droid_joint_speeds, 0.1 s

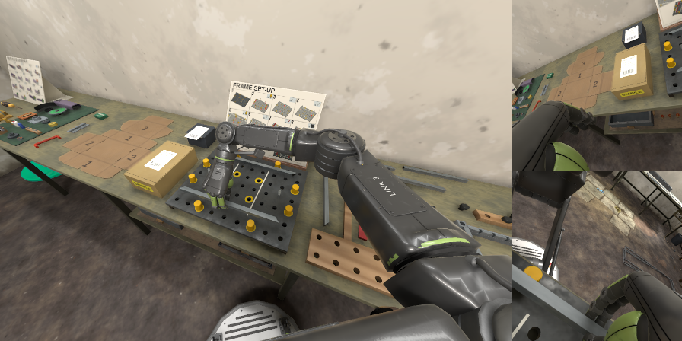R joints 86 8 -96 63 126 -86 -96, 441 30 914, 0 0 -100, -85 53 0, 10, tips 14 34 125, 23 59 125, 6 59 126, -10 43 56, -22 42 51. L joints 74 107 -33 120 104 -87 20, 303 430 1178, 0 0 -100, -100 0 0, 96, tips 15 12 123, 21 -106 124, 4 -106 125, -13 -107 122, -28 -104 102. Torso joints 415. Base. Head -10 45. Camera 102 -12 1387, 70 -13 -71, -18 -98 0

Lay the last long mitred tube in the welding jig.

[-0.02, -0.01, -0.01, -0.02, -0.01, 0.01, -0.02, 1.00, 0.000, 0.000, 0.000, 0.000, 0.000, 0.000, 0.000, 0.000, 0.000, 0.000, 0.000, 0.000, 0.000, 0.000, 0.000, 0.00, -0.01, 0.00, 0.00, 0.00, 0.00, 0.00, 0.00, 0.000, 0.000, 0.000, 0.000, 0.000, 0.000, 0.000, 0.000, 0.000, 0.000, 0.000, 0.000, 0.000, 0.000, 0.000, 0.000, 0.000, 0.000, 0.00, 0.00, 0.00]
